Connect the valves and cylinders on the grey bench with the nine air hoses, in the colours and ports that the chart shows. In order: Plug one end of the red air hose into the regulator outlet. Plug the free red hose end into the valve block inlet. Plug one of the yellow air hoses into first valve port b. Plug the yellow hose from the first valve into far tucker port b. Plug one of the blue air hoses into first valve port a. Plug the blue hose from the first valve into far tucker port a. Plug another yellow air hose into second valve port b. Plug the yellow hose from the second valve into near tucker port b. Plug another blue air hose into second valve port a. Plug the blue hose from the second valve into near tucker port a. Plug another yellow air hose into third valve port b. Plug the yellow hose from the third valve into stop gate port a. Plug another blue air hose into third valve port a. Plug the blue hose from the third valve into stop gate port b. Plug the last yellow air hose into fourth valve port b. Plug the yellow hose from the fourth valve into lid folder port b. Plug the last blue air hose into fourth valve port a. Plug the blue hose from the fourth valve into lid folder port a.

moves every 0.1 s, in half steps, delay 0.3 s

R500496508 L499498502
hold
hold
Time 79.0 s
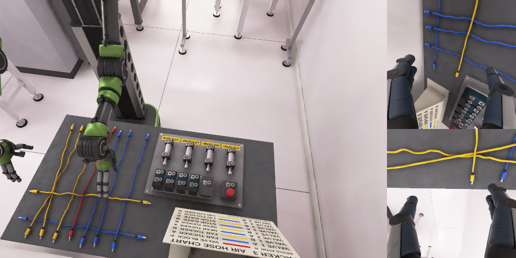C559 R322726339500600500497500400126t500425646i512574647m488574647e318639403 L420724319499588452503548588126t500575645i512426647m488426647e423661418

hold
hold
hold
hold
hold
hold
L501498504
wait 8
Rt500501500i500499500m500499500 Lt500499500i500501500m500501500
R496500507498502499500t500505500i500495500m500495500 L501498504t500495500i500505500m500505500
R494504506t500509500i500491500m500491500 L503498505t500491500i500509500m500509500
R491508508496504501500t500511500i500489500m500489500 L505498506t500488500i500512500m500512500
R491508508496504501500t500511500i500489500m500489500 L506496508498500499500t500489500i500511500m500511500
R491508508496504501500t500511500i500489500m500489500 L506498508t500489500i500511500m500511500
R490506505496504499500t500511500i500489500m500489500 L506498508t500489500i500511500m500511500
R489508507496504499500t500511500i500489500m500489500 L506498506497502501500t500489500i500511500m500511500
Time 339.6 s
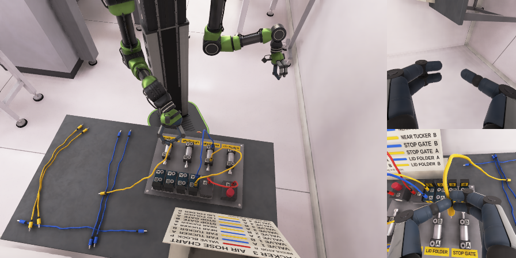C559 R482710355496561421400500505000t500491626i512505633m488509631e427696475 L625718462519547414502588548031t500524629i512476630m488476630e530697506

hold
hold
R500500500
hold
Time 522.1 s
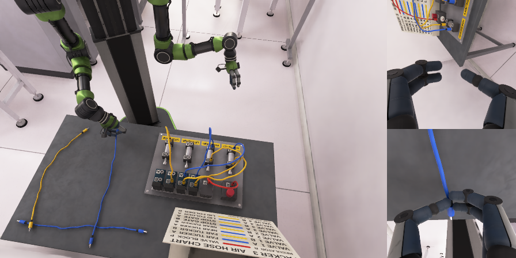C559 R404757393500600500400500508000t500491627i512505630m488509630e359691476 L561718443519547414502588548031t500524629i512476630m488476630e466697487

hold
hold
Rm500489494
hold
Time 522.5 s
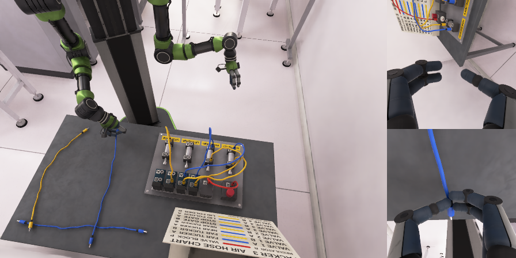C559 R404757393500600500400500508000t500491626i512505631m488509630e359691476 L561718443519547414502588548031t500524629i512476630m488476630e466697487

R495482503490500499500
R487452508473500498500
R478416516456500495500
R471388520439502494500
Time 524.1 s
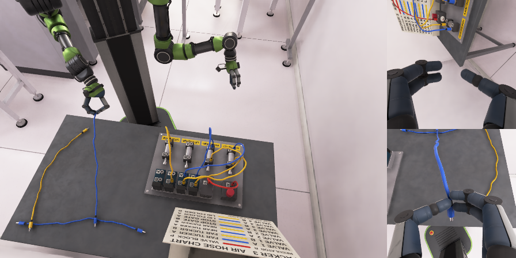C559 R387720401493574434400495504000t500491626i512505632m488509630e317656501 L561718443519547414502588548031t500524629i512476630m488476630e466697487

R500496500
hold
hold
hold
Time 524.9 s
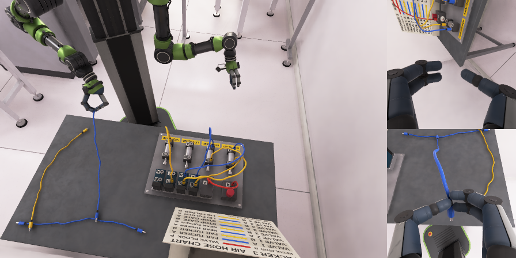C559 R387718402493573432400494504000t500491626i512505632m488509630e307655491 L560718443519547414502588548031t500524629i512476630m488476630e466697487

Ri500488491
R498500499498500499500t500509495i500489493m500498500
Rt500505498i500492496m500501502
R500500500t500504499i500493496m500502502
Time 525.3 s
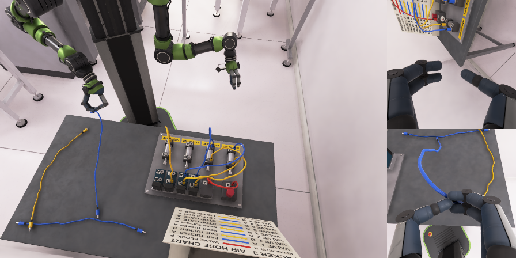C559 R387718402493573432400494504000t500493626i512503631m488501626e307655491 L561718443519547414502588548031t500524629i512476630m488476630e466697487

hold
Rm500500501
hold
Rt500505498i500492496
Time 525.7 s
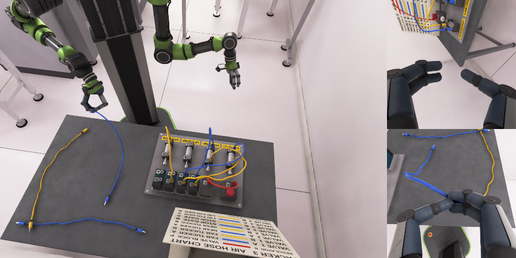C559 R387718402493573431400495504000t500493627i512503631m488502627e307655491 L560718443519547414502588548031t500524629i512476630m488476630e466697487

hold
hold
Ri500491495m500499500
hold
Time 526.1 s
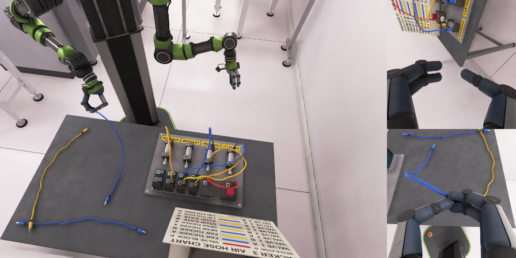C559 R387718402493573431400495504000t500493628i512504632m488502628e306655491 L560718443519547414502588548031t500524629i512476630m488476630e466697487

R500502500502502501500t500506497
R499522502509506499500e520514510
R501546504520514498500e545530523
R505570506528520496500
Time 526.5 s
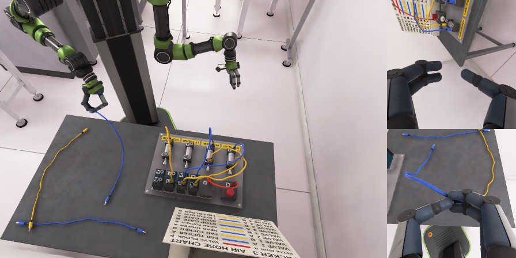C559 R387718402493573431400495504000t500493628i512503632m488502628e306655491 L560718443519547414502588548031t500524629i512476630m488476630e466697487

R510584507535524496500
R519590506538524493500
R524592505540524492500t500507495i500490493m500497498
R531590501543524488500t500509494i500488493m500496498
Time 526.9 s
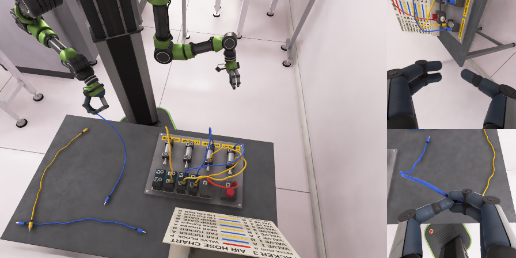C559 R387726403489579440401495511000t500493628i512504633m488502628e315661494 L560717443519547414502588548031t500524629i512476630m488476630e466697487

R538586499546524487500t500510493i500487492m500495497
R548580494547524483500t500508495i500489493m500498499
R556574488548524479500t500505497i500492495m500500501
R560566481550522476500t500503499i500494496m500502501
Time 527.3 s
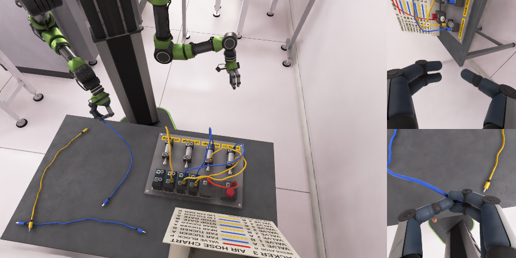C559 R391741404486591461403495524000t500494628i512503632m488501628e329672493 L560718443519547414502588548031t500524629i512476630m488476630e466697487

R561556473548518473500t500502499m500502501
R547546477534512479500t500503498m500501500
R528542486519506487500i500493496
R509544497t500504498m500499500
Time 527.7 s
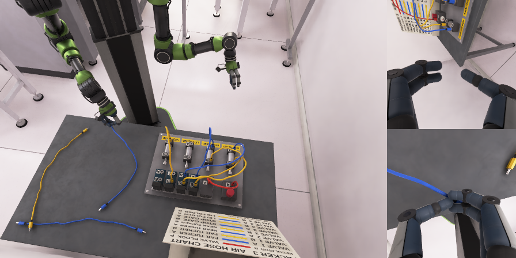C559 R400753403493599488406497535000t500493629i512503633m488502629e344683486 L561718443519547414502588548031t500524629i512476630m488476630e466697487

R500544500
R498532499t500501498i500497496m500502500
Rt500495500i500505498m500508501
Rt500491501i500510498m500512502
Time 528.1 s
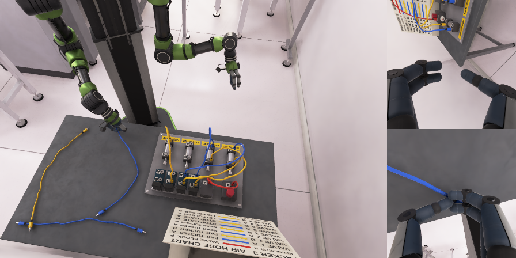C559 R405761401500600500408500538000t500493629i512503633m488503629e350687482 L561718443519547414502588548031t500524629i512476630m488476630e466697487

Rt500490502i500511499m500512502
Rt500493501i500510500
hold
Rt500499500m500501500
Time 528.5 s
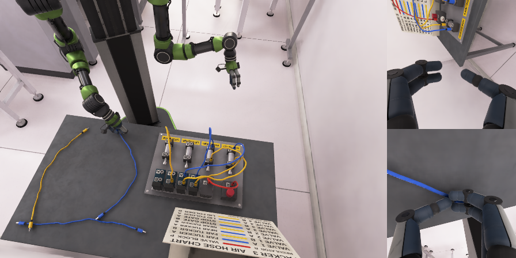C559 R405764401500600500408500539005t500488629i512508630m488510630e350687482 L561718443519547414502588548031t500524629i512476630m488476630e466697487

Rt500497500i500504500m500503500
Rt500494500i500507500m500506500
Ri500506500m500506500
hold
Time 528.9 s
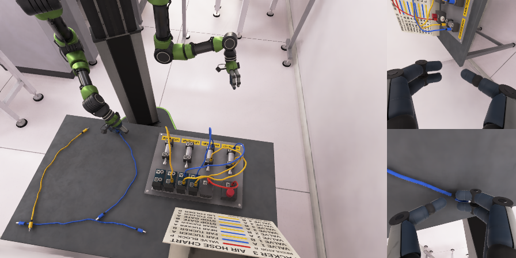C559 R405764401500600500408500538016t500483630i512516631m488516631e350687482 L561718443519547414502588548031t500524629i512476630m488476630e466697487

hold
hold
Rt500497500i500503500m500503500
Rt500496500i500504500m500504500
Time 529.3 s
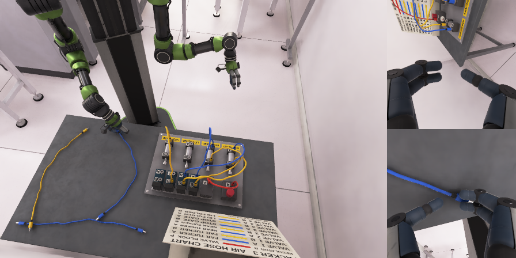C559 R405764401500600500408500538028t500477630i512522631m488522631e350687482 L561718443519547414502588548031t500524629i512476630m488476630e466697487

hold
hold
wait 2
R499486502500490500500t500502499i500499499m500499499
R499474502500480500500t500504498i500497499m500497499
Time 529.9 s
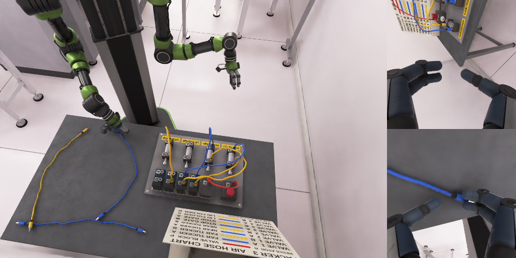C559 R405764401500600500408500538036t500473630i512526631m488526631e350687482 L561718443519547414502588548031t500524629i512476630m488476630e466697487

R498472499500460500500t500502500i500499500m500499500
R498478499500446500500t500504498i500497499m500497499
R499486497500434500500t500499501i500501501m500500501
R498488499502430501500t500499501i500499501
R496492499502428501500i500500501m500500501
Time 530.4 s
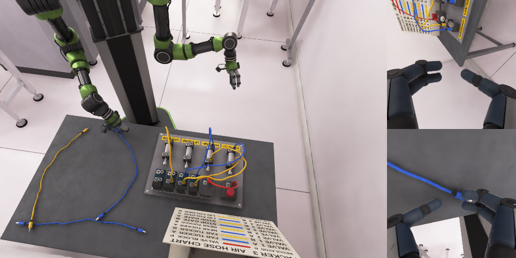C559 R404760401500600500403500526031t500476629i512524630m488524630e352688482 L561718443519547414502588548031t500524629i512476630m488476630e466697487

R496492499503428499500
R496494499503428499500
R496494499503428499500
R496494499500428500500
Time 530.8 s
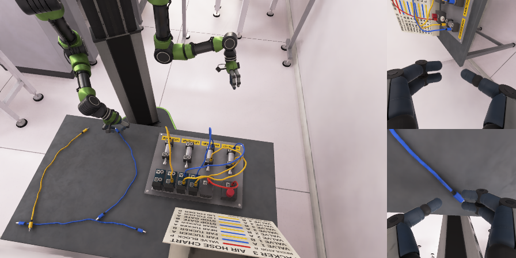C559 R404759401500600500401500488031t500475630i512524631m488524631e357690477 L561718443519547414502588548031t500524629i512476630m488476630e466697487

R497494497500430500500
R498494499500450500500
R498496499502472501500
hold
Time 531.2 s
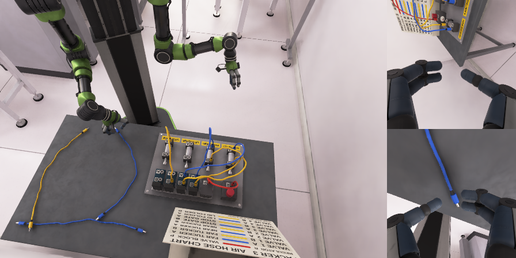C559 R404758400500600500414500450031t500475630i512524631m488523631e360693471 L561718443519547414502588548031t500524629i512476630m488476630e466697487

hold
hold
hold
R500516500
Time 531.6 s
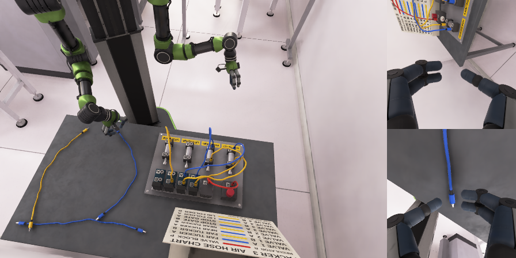C559 R404757400500600500424500435031t500475630i512524631m488523631e360693469 L561718443519547414502588548031t500524629i512476630m488476630e466697487

R500530500498498499500
R499544502
R499548502
R499544502
R500536500
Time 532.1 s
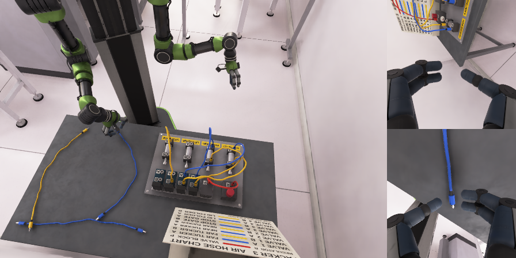C559 R404760400500600500424500435031t500475630i512524631m488523631e360694468 L561718443519547414502588548031t500524629i512476630m488476630e466697487

R497522501
R497512501
hold
hold
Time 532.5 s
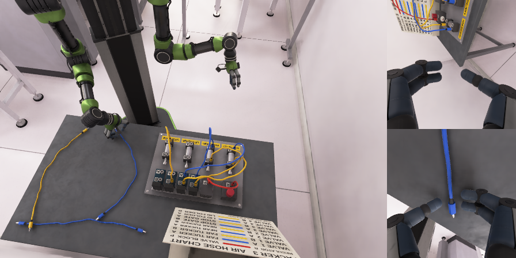C559 R404767400500600500424500435031t500475630i512524631m488523631e361694467 L561718443519547414502588548031t500524629i512476630m488476630e466697487

Rt500504501i500496500m500495500
Ri500495500
R497502501t500505501i500495500m500495500
Rt500505500i500495500m500495500
Rt500505500i500495500m500495500
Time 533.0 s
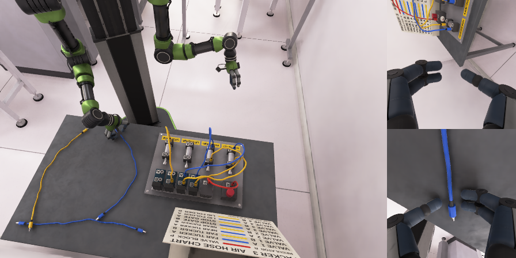C559 R404767400500600500424500435028t500477629i512522631m488522631e361694468 L561718443519547414502588548031t500524629i512476630m488476630e466697487

Rt500505500i500495500m500495500
Rt500505501i500495500m500495500
Rt500504501i500495500m500495500
Rt500504501i500495500m500495500
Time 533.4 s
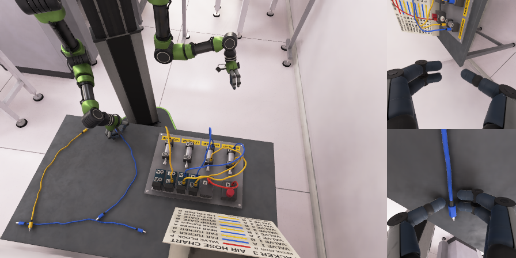C559 R404767400500600500424500435016t500483629i512516631m488516631e361694468 L561718443519547414502588548031t500524629i512476630m488476630e466697487

Rt500505501i500495500m500494500
Rt500499500i500495499m500500499
Rt500499500i500495500m500500499
Ri500494500
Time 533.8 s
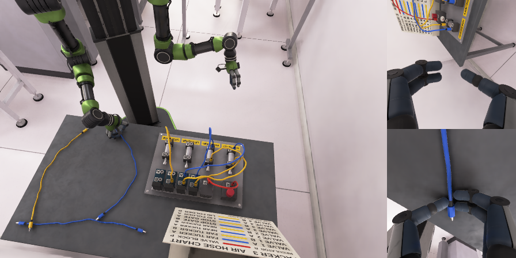C559 R404767400500600500424500435006t500488629i512511631m488511631e361694468 L561718443519547414502588548031t500524629i512476630m488476630e466697487

hold
Ri500494499
Ri500496499
R499500502t500506497i500495496m500495497
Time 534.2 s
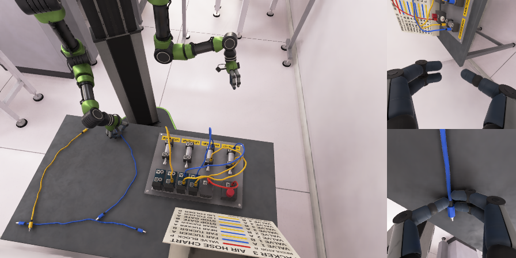C559 R404767400500600500424500435005t500487629i512507632m488512631e361694468 L561718443519547414502588548031t500524629i512476630m488476630e466697487

R499494502t500512493i500491494m500490495
R499484502t500516489i500488491m500487492
R499468502m500488493
R499456502i500488492m500489494
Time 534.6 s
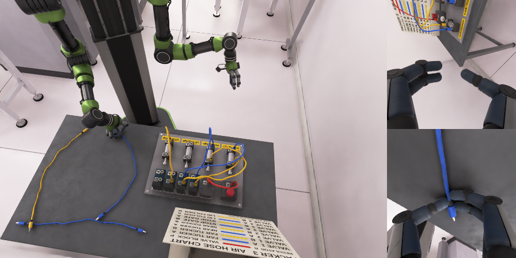C559 R404767400500600500424500435004t500487629i512505631m488511631e361694468 L561718443519547414502588548031t500524629i512476630m488476630e466697487

R497448501
R497446501
R498460499
hold
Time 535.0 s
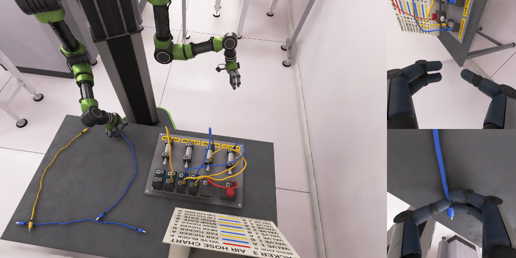C559 R404763400500600500424500435000t500489628i512505630m488509629e360693469 L561718443519547414502588548031t500524629i512476630m488476630e466697487

R500492500
hold
hold
hold
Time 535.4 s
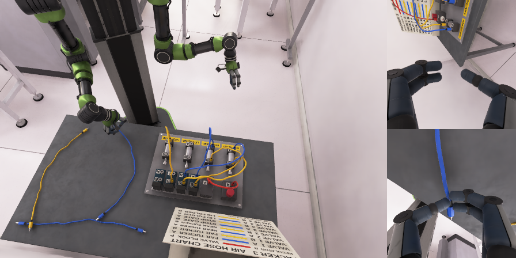C559 R404757400500600500424500435000t500489628i512505630m488508630e360693469 L561718443519547414502588548031t500524629i512476630m488476630e466697487

hold
hold
hold
Rt500513491
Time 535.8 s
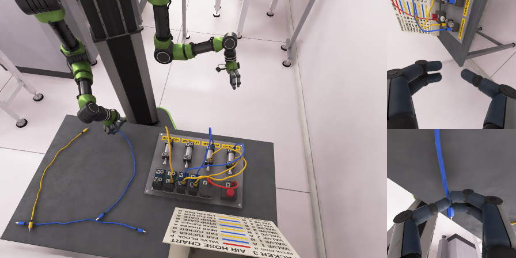C559 R404756400500600500424500435000t500489627i512505630m488508630e360693469 L561718443519547414502588548031t500524629i512476630m488476630e466697487

hold
hold
hold
hold
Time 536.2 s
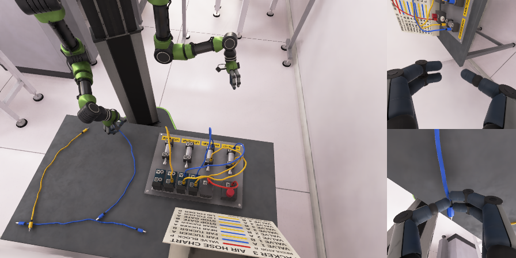C559 R404757400500600500424500435000t500490627i512505630m488508630e360693469 L561718443519547414502588548031t500524629i512476630m488476630e466697487

hold
hold
hold
Rt500513492
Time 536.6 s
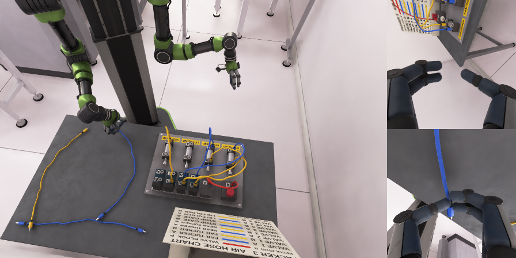C559 R404756400500600500424500435000t500490627i512505630m488508630e360693469 L561718443519547414502588548031t500524629i512476630m488476630e466697487

hold
hold
hold
hold
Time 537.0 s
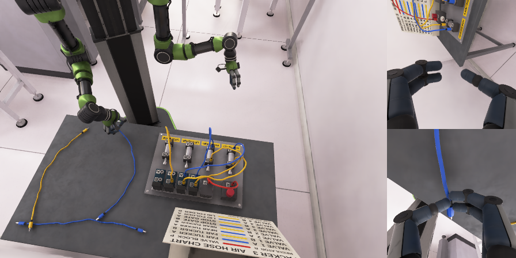C559 R404756400500600500424500435000t500490627i512505630m488508630e360693469 L561718443519547414502588548031t500524629i512476630m488476630e466697487

hold
Ri500487492
hold
hold
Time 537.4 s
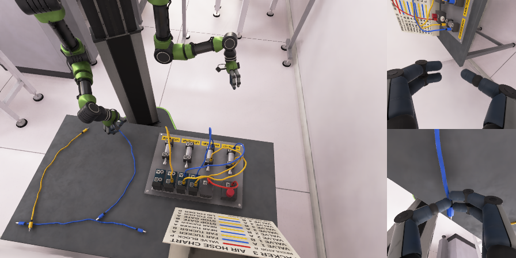C559 R404756400500600500424500435000t500491627i512505631m488509630e360693469 L561718443519547414502588548031t500524629i512476630m488476630e466697487

hold
R509468505491508495500
R520436510483516488500
R534404517474524482500
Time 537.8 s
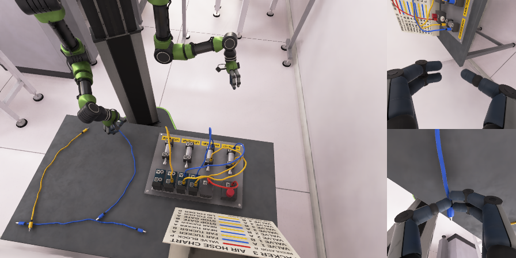C559 R404756400500600500424500435000t500491627i512505631m488509630e360693469 L561718443519547414502588548031t500524629i512476630m488476630e466697487

R545388524469528478500
R556382530463532476500
R561384534459534477500
R564396530459532477500m500489493
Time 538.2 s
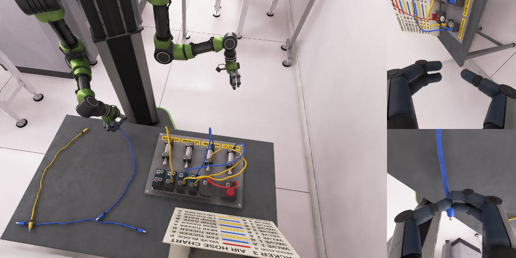C559 R408747401506599490419499442000t500491627i512505631m488509630e355690477 L561718443519547414502588548031t500524629i512476630m488476630e466697487

R566408525458528479500
R573420508455522477500
R581430481447516475500
R588442452444506472500
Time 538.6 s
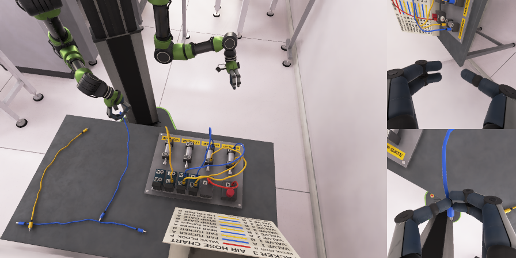C559 R417729406513594468409498458000t500491627i512504632m488508630e334683479 L561718443519547414502588548031t500524629i512476630m488476630e466697487

R585464422445496474500
R577486402450488478500
R568504389455482482500
R564516384459480483500
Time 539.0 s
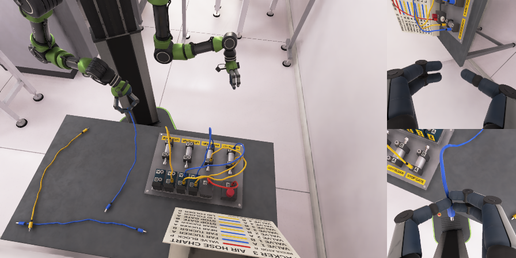C559 R430718401520579442406499466000t500491627i512504632m488508630e326684464 L560718443519547414502588548031t500524629i512476630m488476630e466697487

R563522379462478482500
R565526380464478480500
R570528382466480481500i500487490
R577526388466482481500
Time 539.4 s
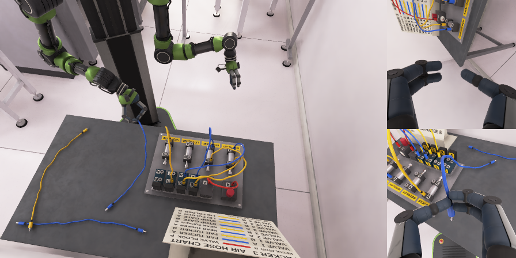C559 R443718384534560428409500457000t500491627i512504632m488509630e339689466 L561718443519547414502588548031t500524629i512476630m488476630e466697487

R584524392466484481500
R588520398466486481500
R594514401464488482500
R594514406462490486500
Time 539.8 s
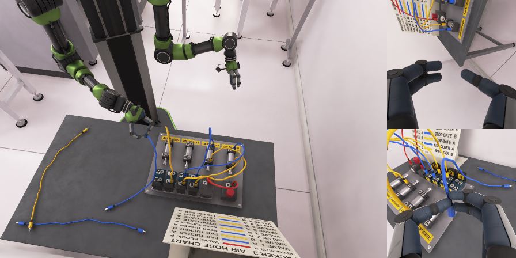C559 R455722366548542423415500448000t500491627i512504632m488509630e354695459 L561718443519547414502588548031t500524629i512476630m488476630e466697487

R596520408464490489500
R587528416469492490500
R570538430479496493500
R548544446487498496500
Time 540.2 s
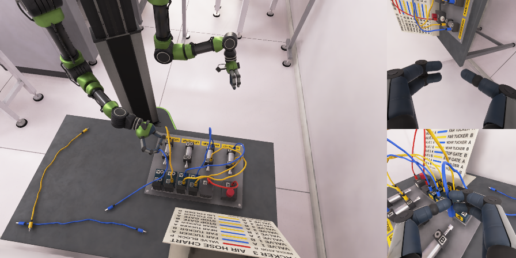C559 R471724350556521420418497442000t500491627i512504632m488509630e369697444 L561718443519547414502588548031t500524629i512476630m488476630e466697487

R530546463
R518540476
R508526488
R502512494
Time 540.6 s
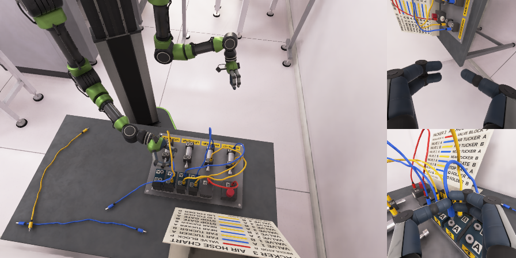C559 R482730338559509420420493441000t500491627i512504632m488509630e380696432 L561718443519547414502588548031t500524629i512476630m488476630e466697487

L497498501
R498498499502500501500
hold
hold
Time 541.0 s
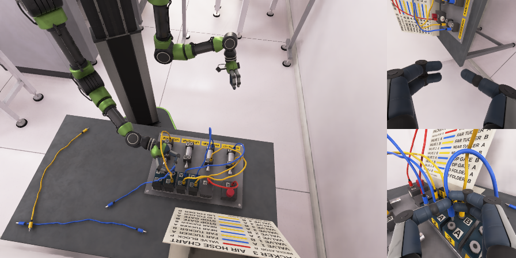C559 R484734336559509420420493441000t500491627i512504632m488509630e383695429 L561718443519547414502588548031t500524629i512476630m488476630e466697487

hold
hold
hold
hold
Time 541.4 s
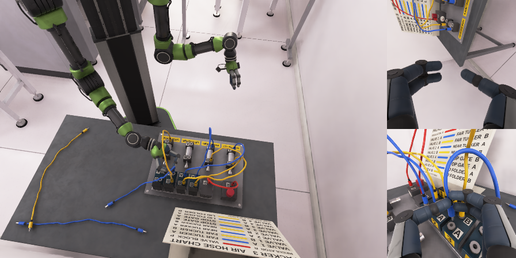C559 R484734336559509420420493441000t500491627i512504632m488509630e383695429 L561718443519547414502588548031t500524629i512476630m488476630e466697487

R496508505502500492500
R493516508505500485500
R491520508
R494518505501502490500
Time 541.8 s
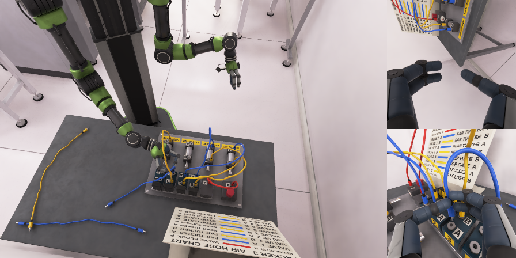C559 R484734336559509420420493441000t500491627i512504632m488509630e383695429 L561718443519547414502588548031t500524629i512476630m488476630e466697487

R496514499
R501512498
R501510496
R501508496
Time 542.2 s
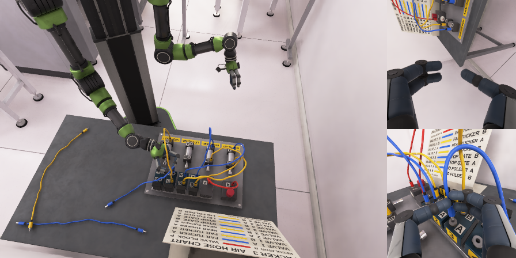C559 R483737337559507420419500441000t500491627i512504632m488509630e384695428 L561718443519547414502588548031t500524629i512476630m488476630e466697487

R501508498
R501508498
R497510503
R494514505
